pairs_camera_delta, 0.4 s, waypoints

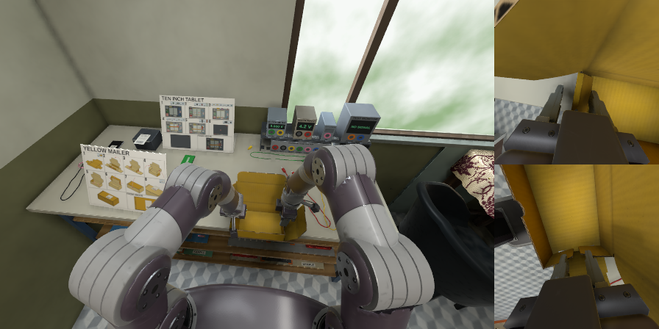R 145 217 800, -5 68 74, 11 -73 68, 33. L -57 211 846, -5 39 92, 99 14 0, 50. Base. Camera 792, 0 -70 -72

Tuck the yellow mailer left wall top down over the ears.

R: position x=+0 y=+8 z=+4 rotation rx=-0.8 ry=+0.4 rz=-0.2 grip=+2 | L: position x=-1 y=-7 z=+8 rotation rx=+14.5 ry=+1.3 rz=+0.5 grip=-1 | base forward=+0 left=+0 turn_left=+0.0
